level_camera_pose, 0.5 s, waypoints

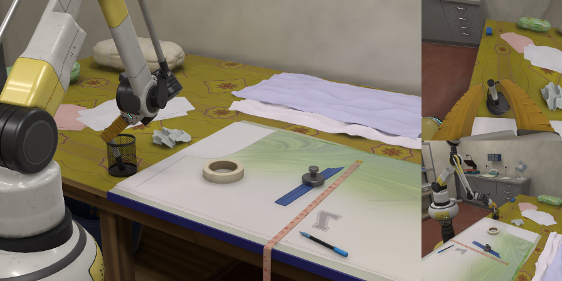R -278 685 1753, -60 64 48, 44 -24 86, 38. Camera 813, -1 38 93, 100 2 0
R431671688440564548544476586038

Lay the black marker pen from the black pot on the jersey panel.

R429673690441564548544476586038
